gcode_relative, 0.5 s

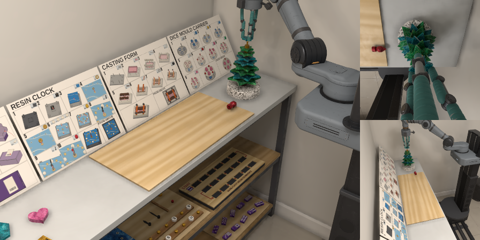R 617 -268 291, 0 0 -100, 70 -72 0, 32. Base. Camera -409 1508 1075, 53 -67 -52, -78 -63 1

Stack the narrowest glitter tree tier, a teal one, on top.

G91 G1 X-0.2 Y-0.3 Z-22.2 A0.2 B0.1 C0.0 S26.1
